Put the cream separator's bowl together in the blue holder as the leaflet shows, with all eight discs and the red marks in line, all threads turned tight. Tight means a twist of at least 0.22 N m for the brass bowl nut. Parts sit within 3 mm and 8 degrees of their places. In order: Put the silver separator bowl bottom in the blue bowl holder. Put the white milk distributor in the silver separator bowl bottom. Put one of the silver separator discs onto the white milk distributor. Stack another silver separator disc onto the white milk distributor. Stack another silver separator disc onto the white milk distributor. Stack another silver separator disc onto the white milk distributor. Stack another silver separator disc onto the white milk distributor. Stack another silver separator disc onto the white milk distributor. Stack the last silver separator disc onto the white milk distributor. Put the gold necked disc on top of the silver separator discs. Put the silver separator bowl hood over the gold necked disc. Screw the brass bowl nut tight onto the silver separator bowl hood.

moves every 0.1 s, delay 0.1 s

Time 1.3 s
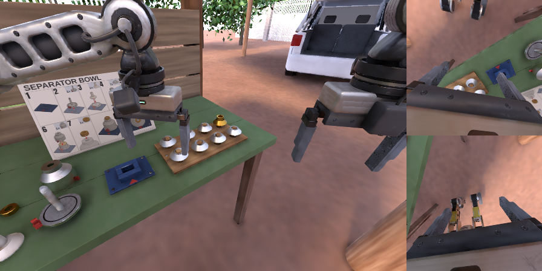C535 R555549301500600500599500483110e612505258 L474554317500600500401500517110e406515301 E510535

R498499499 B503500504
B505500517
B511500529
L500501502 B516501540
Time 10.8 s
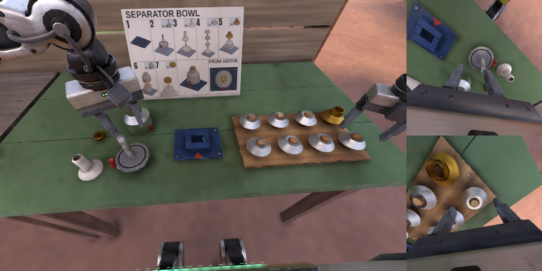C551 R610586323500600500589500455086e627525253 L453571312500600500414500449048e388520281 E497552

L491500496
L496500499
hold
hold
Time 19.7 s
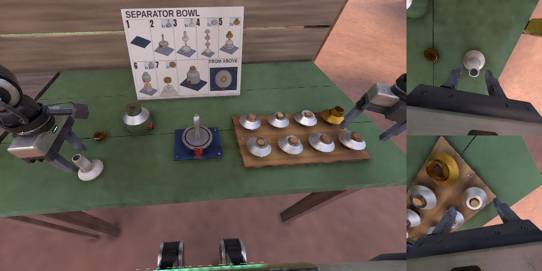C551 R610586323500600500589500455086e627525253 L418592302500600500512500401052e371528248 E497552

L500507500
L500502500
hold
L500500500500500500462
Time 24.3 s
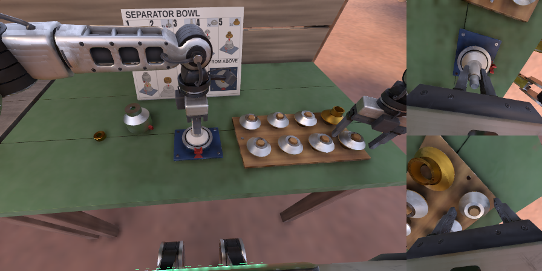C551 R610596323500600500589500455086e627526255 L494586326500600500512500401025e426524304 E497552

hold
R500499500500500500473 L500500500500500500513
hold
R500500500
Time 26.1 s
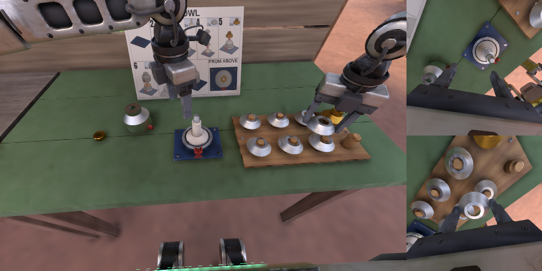C551 R575579324501600500589499455068e622519269 L481569331500600500554500416077e416516300 E497552

R447492502 L463508515500483500500e479500490
R447493501 L463506515500483500500e480503490
R447493501 L462508515500483500500
R447492502 L461508516500483501500
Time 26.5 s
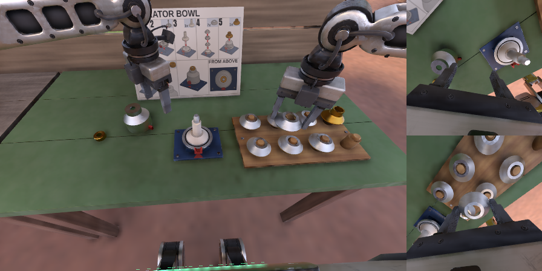C551 R552576324501600500589499455068e611515284 L465573338500600500574500433077e406518296 E497552

R447492502 L460509517500483501500
R447493501 L462511515500484500500
R447493501 L467512513500485500500
R447492501 L479510509500488500500
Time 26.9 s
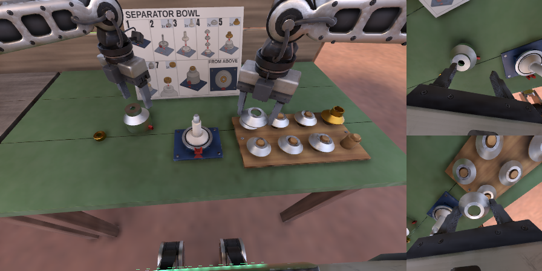C551 R526573325501600500589499455068e591511300 L447578345500600500590500456077e399521291 E497552

R447492502 L490508505500492500500
R448493502 L496506502
R450494501e455494512 L499505500
R461498501 L500503500
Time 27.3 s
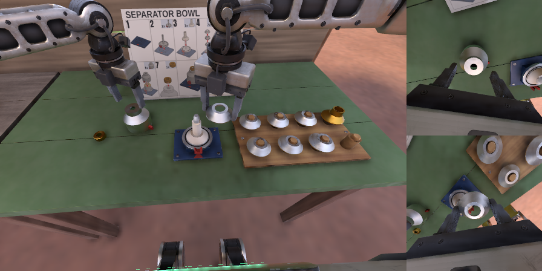C551 R506570325501600500589499455068e575509307 L442581347500600499594499465077e398522290 E497552

R474501501
R488503500
R496504500
R500503500
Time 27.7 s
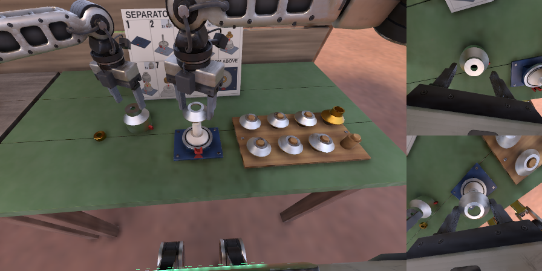C551 R494570326500600500589500455068e564509309 L442581347500600500594500465077e398522290 E497552

R501502500
hold
hold
hold
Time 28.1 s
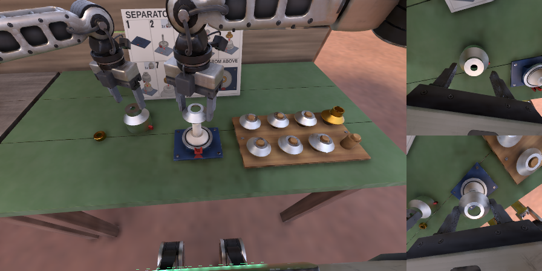C551 R494571326500600500589500455068e564509309 L442581347500600500594500465077e398522290 E497552

R500507502 L500501500
R501516503
R501525502
R501531501
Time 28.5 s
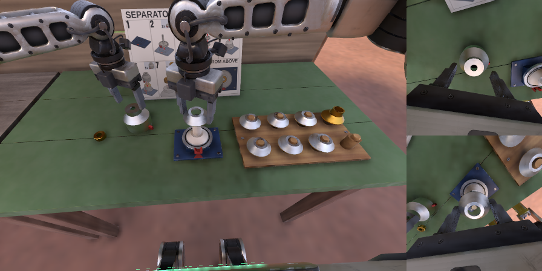C551 R494575326500600500589500455068e564511309 L442582347500600500594500465077e398523290 E497552

R500535500
R500534500
R500527500
R500518500
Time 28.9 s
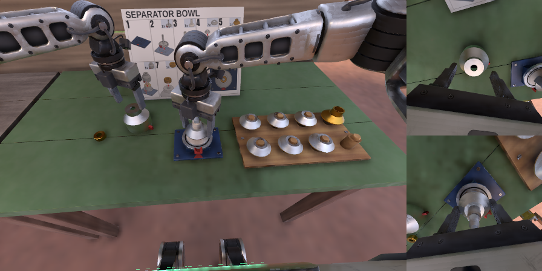C551 R494590326500600500589500455068e563518311 L442582347500600500594500465077e398523290 E497552

R500510500
R500505500500500500514
R500502500
hold
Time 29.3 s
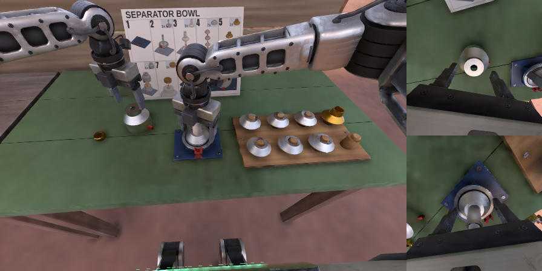C551 R494594326500600500589500455082e563521311 L442582347500600500594500465077e398523290 E497552

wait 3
R500488500
R500475500
R500460500
R502451500500500500504e504472495
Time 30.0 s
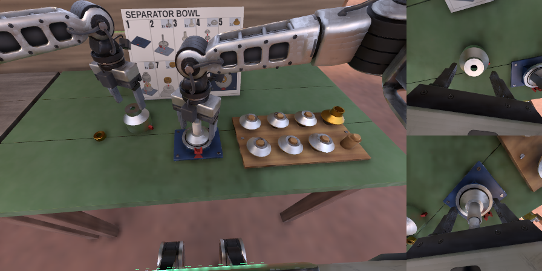C551 R494589326500600500589500455082e563519311 L442582347500600500594500465077e398523290 E497552

R512451499
R525459498
R540477498
R551493497
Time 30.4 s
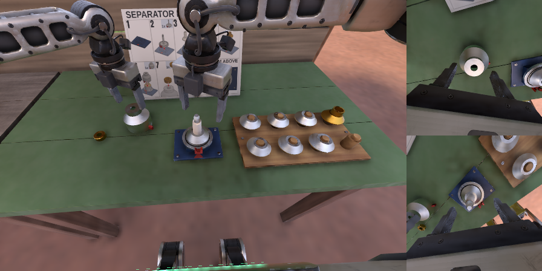C551 R500569326500600500589500455086e569508308 L442582347500600500594500465077e398523290 E497552

R556504496
R556508496
R555510497e546507475
R555510497e543507472
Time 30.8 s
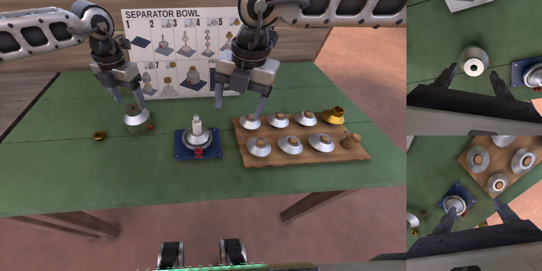C551 R522569325500600500589501455086e590510300 L442582347500600500594500465077e398523290 E497552

R555509497e541509469
R556509496e538511466
R556509496e535512464
R555509497e531512463
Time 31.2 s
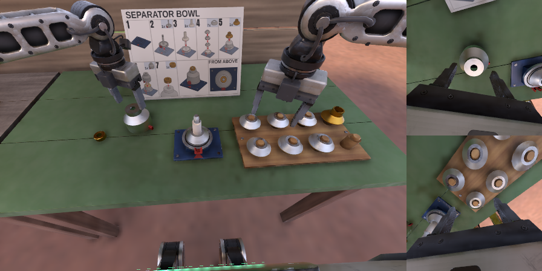C551 R546573323500600500589500455086e609513287 L442582347500600500594500465077e398523290 E497552

R555509496
R555510497
R554513497
R550516497
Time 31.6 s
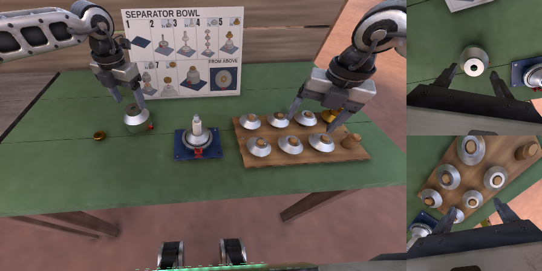C551 R570577322500600500589500455086e621519271 L442582347500600500594500465077e398522290 E497552

R536518498
R520518499
R508514499
R502508500
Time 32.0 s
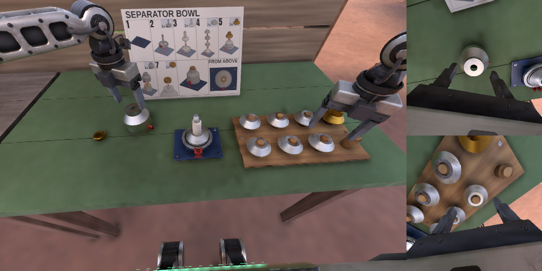C551 R586584321500600500589500455086e625524261 L442581347500600500594500465077e398522290 E497552

hold
R500501500
hold
hold
R500509501
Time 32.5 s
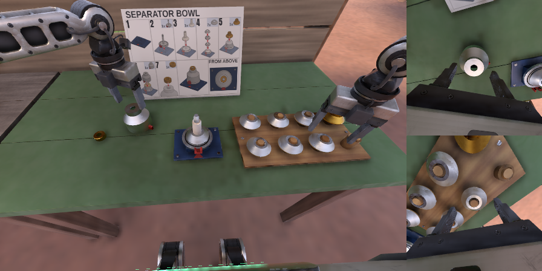C551 R587586321500600500589500455086e625524261 L442581347500600500594500465077e398522290 E497552

R500518501
R500521501
R500518500
R500512500
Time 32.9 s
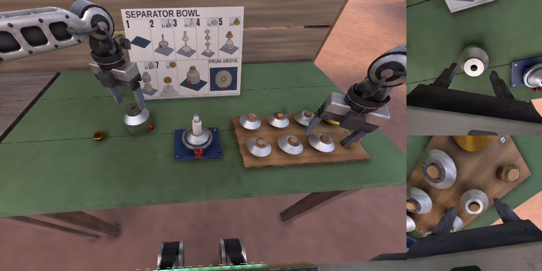C551 R587593321500600500589500455086e625525262 L442581347500600500594500465077e398522290 E497552

R500506500
R500502500
hold
R500500500500500500473
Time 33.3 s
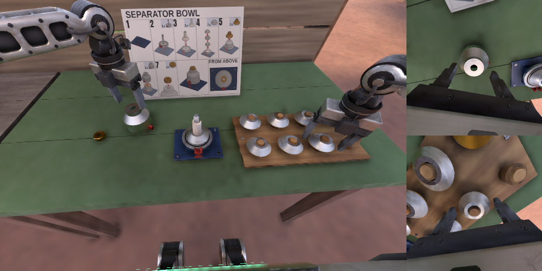C551 R587596321500600500589500455086e625526262 L442581347500600500594500465077e398522290 E497552

hold
hold
hold
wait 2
R499490500
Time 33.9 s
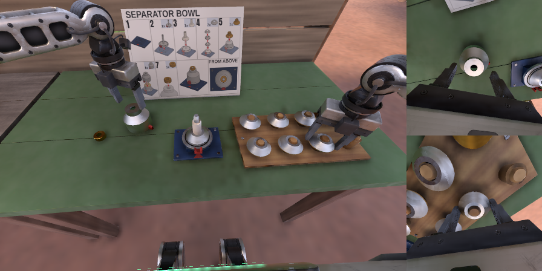C551 R587596321500600500589500455068e625526262 L442581347500600500594500465077e398522290 E497552

R496479500
R483471501e496490508
R467471502
R456477503
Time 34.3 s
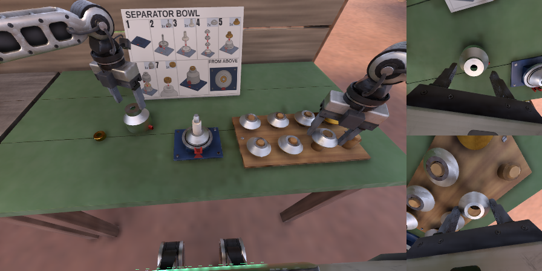C551 R583588322500600500589500455068e624524263 L442581347500600500594500465077e398522290 E497552

R450485502 L500500500
R448489502
R447491503e476487536
R447491503
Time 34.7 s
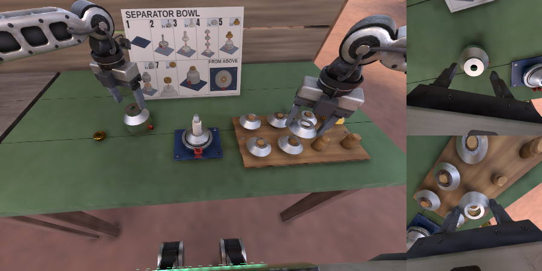C551 R563581322501600500589499455068e618519276 L442581347500600500594500465077e398522290 E497552

R447490503
R447490503
R448491503
R448491503e461489528
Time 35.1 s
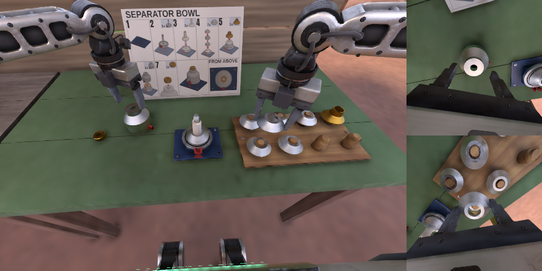C551 R540576323501600500589499455068e604514291 L442581347500600500594500465077e398522290 E497552

R447491502
R447490503
R447490503
R449491503
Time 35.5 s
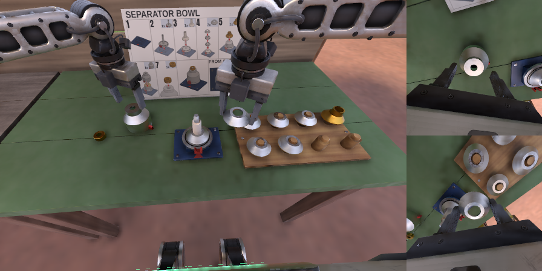C551 R518572325501600500589499455068e586510303 L442581347500600500594500465077e398522290 E497552

R451493502
R461497502
R474500501
R487502501
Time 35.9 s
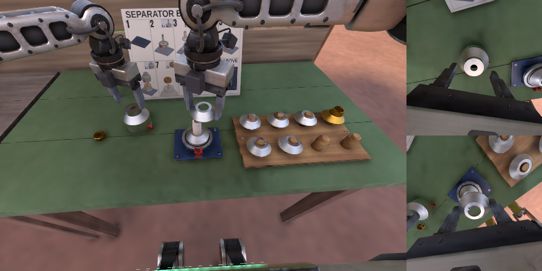C551 R497569325501600499589499455068e567509309 L442581347500600500594500465077e398522290 E497552

R496504501
hold
R501502500
hold
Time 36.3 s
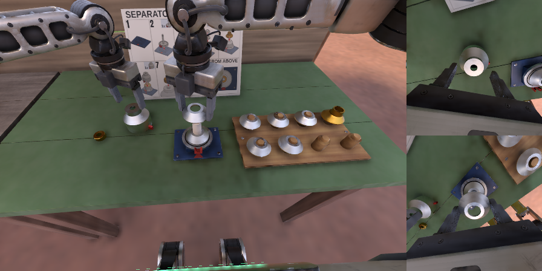C551 R494571326500600500589500455068e564510309 L442581347500600500594500465077e398522290 E497552

hold
hold
R501511502e500500500
R501524503e499508502
